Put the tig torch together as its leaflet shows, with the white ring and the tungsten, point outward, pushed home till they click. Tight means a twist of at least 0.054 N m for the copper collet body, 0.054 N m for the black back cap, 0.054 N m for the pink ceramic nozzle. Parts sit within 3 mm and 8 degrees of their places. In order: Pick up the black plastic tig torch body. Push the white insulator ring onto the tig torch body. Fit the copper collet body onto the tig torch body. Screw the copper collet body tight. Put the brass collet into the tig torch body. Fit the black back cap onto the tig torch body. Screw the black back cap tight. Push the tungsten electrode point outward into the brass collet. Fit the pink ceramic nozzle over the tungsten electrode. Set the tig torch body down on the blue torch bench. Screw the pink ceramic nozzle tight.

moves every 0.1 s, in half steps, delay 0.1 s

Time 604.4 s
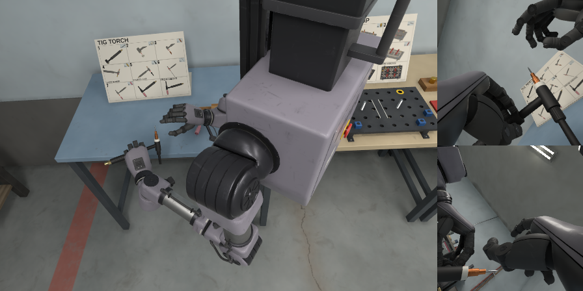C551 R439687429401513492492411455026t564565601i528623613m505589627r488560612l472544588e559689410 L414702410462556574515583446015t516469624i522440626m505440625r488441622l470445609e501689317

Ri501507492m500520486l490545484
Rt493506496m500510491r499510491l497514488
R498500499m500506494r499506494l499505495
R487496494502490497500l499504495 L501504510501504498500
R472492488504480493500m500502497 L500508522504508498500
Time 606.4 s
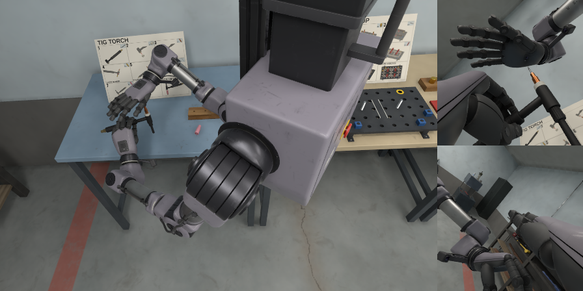C551 R415677427472587460452451427029t556604575i530643597m505653602r480645598l456622585e502667422 L403691436491517598514598484015t516469624i522440625m505440625r488441622l470445609e464680334

R501526498 Lr499504498
R500516500 Lr499504499
Lr499503499
Lt504462481r499503499
Lr499504499
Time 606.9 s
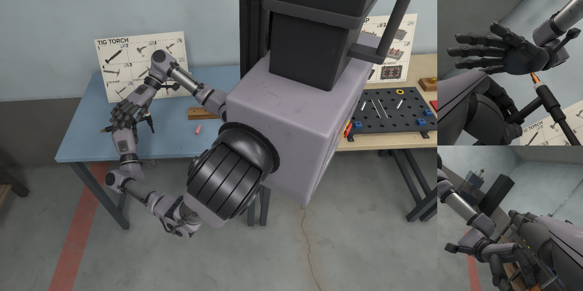C551 R415683427474588461451453427029t556604575i530643597m505653602r480645598l456622585e502667422 L404691436491517598514598484015t516469624i522440625m505440625r488441622l470445609e464681334

L500500500r499504499
R500506500e500508500 L500506500t505462481r499504498e502508501
R500520500e500520500 L500520500r499505498e502520501
R500534500e500534500 L500534500r499505498e500534500
R500546500e502542501 L500546500r499504499e499540502
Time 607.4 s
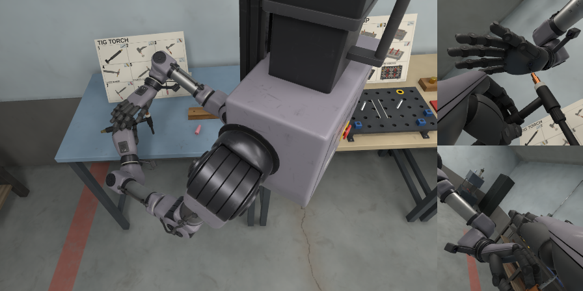C551 R415685427474588461451453427029t556604575i530643597m505653602r480645598l456622585e502669422 L404693436491517598514598484015t515469624i522440625m505440625r488441622l470445609e464682334

R500552500e502544501 L499552502r499504499e496540502
R500548500e502542501 L499546502r499504499e496540502
R500542500e500542500 L498540499r499504498e500542500
R500540500e500540500 L500538500r499505498e501542498
R500542500e500542500 L500542500r499504499e503542499
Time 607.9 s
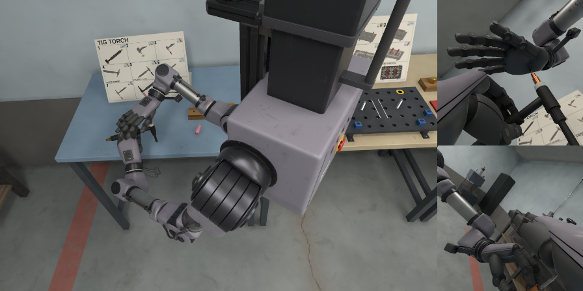C551 R415698427474588461451453427029t556604575i530643597m505653602r480645598l456622585e502681422 L404706436491517598514598484014t515469624i522440625m505440625r488441622l470445609e463694334

R500540500e500540500 L500540500r499504499e502542501
R499540502e500542500 L500540500r499504499e500542500
R500536500e500540500 L500536500r499505498e503544499
R500524500e497534501 L499522502r499505498e507540497
Lr499504498
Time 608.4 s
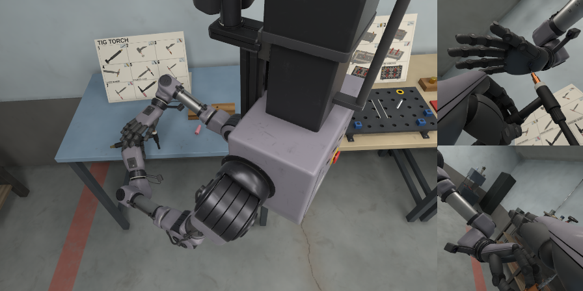C551 R415709427474588461451453427029t556604575i530643597m505653602r480645598l456622585e502693422 L404717436491517598514598484015t515469624i522440625m505440625r488441622l470445609e464705334

L498500499r499504499
Lr499504499
L500502500m500512494r499504499
Lr499504498
Lt506462481r499504498
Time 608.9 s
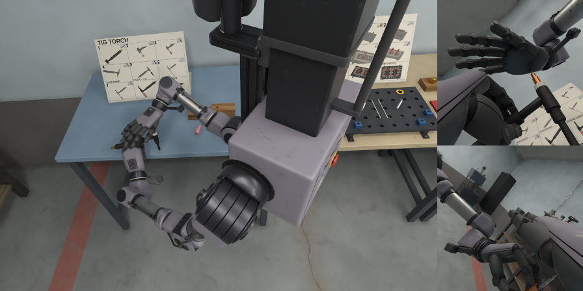C551 R415710427474588461451453427029t556604575i530643597m505653602r480645598l456622585e502695422 L404719436491517598514598484014t515469624i522440625m505440625r488441622l470445609e464708334

R501502496 L500500500503500499500r499504499
R499504490 L499502497r499503499
R500504488 L499502497504500501500r499503499
R500504488 L499500497504500501500r499504499
R499504490 L499500497504500501500r499503499
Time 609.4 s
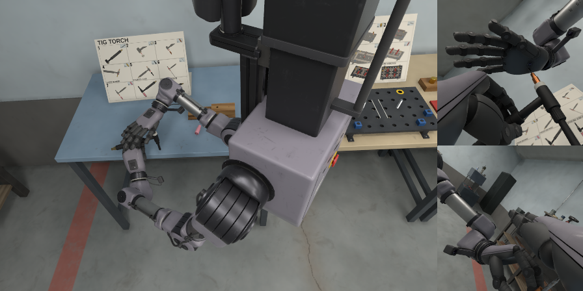C551 R415711426474588461451453427029t556604575i530643597m505653602r480645598l456622585e502695420 L404719436491515598514598486014t516469624i522440625m505440625r488441621l470445609e463708334

R499504490 L499502497504500501500r499503499
R500504488 L499502497504500501500r499504499
R500506493 L499502497506500499500r499504499
R501510498 L501502496508500498500r499504499
R500512500 L501502496507500500500
